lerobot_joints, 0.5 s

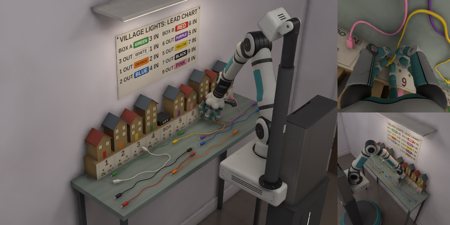R joints 29 27 116 27 22 -124, 562 -227 899, 35 0 -94, 29 95 11, 31, tips 0 -24 147, 19 -6 144, 13 18 146, -17 17 146, -24 -4 146. Torso joints 666. Base. Camera -800 1597 2229, 58 -64 -50, -74 -67 1
{"j1.pos": 28.8, "j2.pos": 26.6, "j3.pos": 115.7, "j4.pos": 27.0, "j5.pos": 21.7, "j6.pos": -124.3, "grip.pos": 20, "thumb_x.pos": 0.0, "thumb_y.pos": -23.7, "thumb_z.pos": 146.7, "index_x.pos": 18.7, "index_y.pos": -5.7, "index_z.pos": 144.4, "middle_x.pos": 13.3, "middle_y.pos": 18.5, "middle_z.pos": 146.4, "ring_x.pos": -17.5, "ring_y.pos": 17.4, "ring_z.pos": 145.9, "little_x.pos": -24.1, "little_y.pos": -3.8, "little_z.pos": 146.0, "t1.pos": 666.4, "forward.pos": 0.0, "left.pos": 0.0, "turn_left.pos": 0.0}

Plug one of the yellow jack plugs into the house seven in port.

{"j1.pos": 30.1, "j2.pos": 23.3, "j3.pos": 118.3, "j4.pos": 28.1, "j5.pos": 22.5, "j6.pos": -126.3, "grip.pos": 34, "thumb_x.pos": 0.0, "thumb_y.pos": -33.7, "thumb_z.pos": 146.7, "index_x.pos": 31.4, "index_y.pos": -9.9, "index_z.pos": 146.6, "middle_x.pos": 19.3, "middle_y.pos": 27.5, "middle_z.pos": 146.4, "ring_x.pos": -37.8, "ring_y.pos": 8.9, "ring_z.pos": 138.0, "little_x.pos": -35.0, "little_y.pos": 13.1, "little_z.pos": 138.2, "t1.pos": 666.7, "forward.pos": -0.1, "left.pos": 0.0, "turn_left.pos": 0.0}
